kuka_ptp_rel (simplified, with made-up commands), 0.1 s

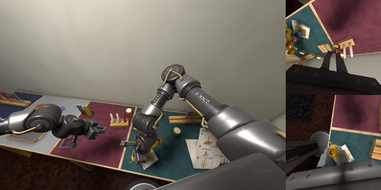R joints 89 3 -122 131 -49 -31 -61, 295 -14 1008, 2 30 -95, 100 -4 0, 27. L joints 82 44 -99 126 -52 -24 105, 463 149 1071, 27 -42 -87, 84 54 0, 18. Torso joints 915. Base. Camera 131 -20 1617, 71 -18 -68, -25 -97 0

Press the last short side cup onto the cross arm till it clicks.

R: PTP_REL {A1 0.02, A2 -0.09, A3 0.01, A4 -0.03, A5 -0.03, A6 0.02, A7 0.08}
R: GRIP(0.2)
L: PTP_REL {A1 -0.02, A2 0.08, A3 0.01, A4 0.02, A5 0.04, A6 0.02, A7 -0.07}
L: GRIP(13.9)
